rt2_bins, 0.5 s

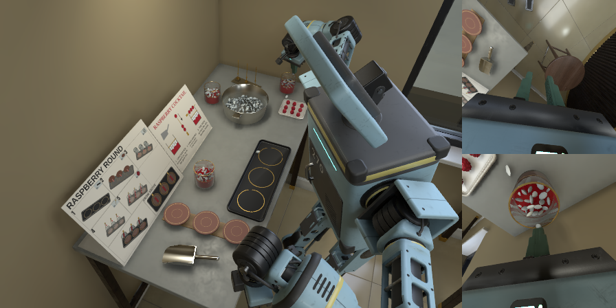R -109 -798 966, -28 -18 -94, 56 -83 -1, 0. L 415 332 1183, 0 0 -100, -1 100 0, 27. Base. Camera 529 609 1970, -15 -66 -74, -98 20 1

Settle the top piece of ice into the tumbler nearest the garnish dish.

0 131 130 128 128 128 128 255 128 128 128 128 128 128 192 128 128 128
